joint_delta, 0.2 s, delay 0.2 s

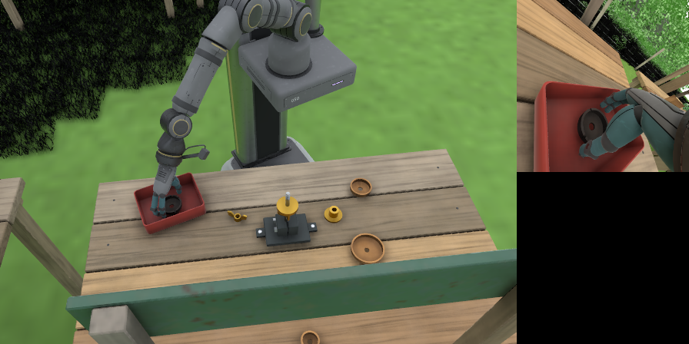R joints 63 50 -3 79 30 15 -35, 337 -517 828, 0 0 -100, 57 -82 0, 68, tips 12 -1 105, 20 80 105, 6 79 105. Torso joints 526. Camera 1015 -580 1740, -56 27 -78, 46 89 -3

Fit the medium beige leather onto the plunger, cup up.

R442369471595478536533501t500500500i500501500m500501500
